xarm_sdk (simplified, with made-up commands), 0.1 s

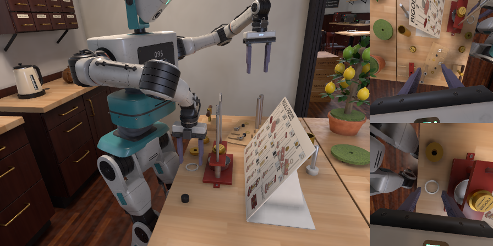R 272 -9 41, 0 -1 -100, 95 32 -1, 70. L 401 384 344, 2 -2 -100, -80 -59 0, 67. Base. Camera 720 -680 571, -52 75 -41, 83 55 -6
right.set_servo_cartesian([271.7, -8.6, 40.7, -179.7, 0.4, 108.8])
right.set_gripper_position(462)
left.set_servo_cartesian([400.6, 383.7, 344.3, 180.0, -1.7, -53.5])
left.set_gripper_position(447)
base.move(0.0, 0.0, 0.0)

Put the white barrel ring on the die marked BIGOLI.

right.set_servo_cartesian([269.7, 0.6, 31.8, -180.1, 0.2, 110.8])
left.set_servo_cartesian([399.5, 393.9, 348.7, 180.0, -0.1, -50.3])
base.move(0.0, 0.1, 0.0)
